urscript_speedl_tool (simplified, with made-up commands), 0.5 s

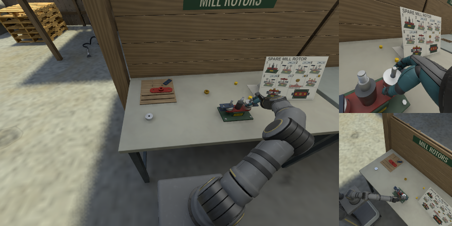R 505 570 589, -39 81 43, 74 0 67, 59, tips 13 3 104, 18 75 106, 4 75 106. Base. Head -6 49. Camera 670, 0 75 66, 100 0 0

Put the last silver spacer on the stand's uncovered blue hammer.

speedl(in_tool([0.038, -0.026, -0.077, 0.03, -0.07, -0.05]), a=5)
rq_move(62)
set_thumb([0.000, 0.000, 0.000])
set_index([0.000, 0.002, 0.000])
set_middle([0.000, 0.003, 0.000])
set_base([0.000, 0.000, 0.000])
set_head([0.00, 0.00])
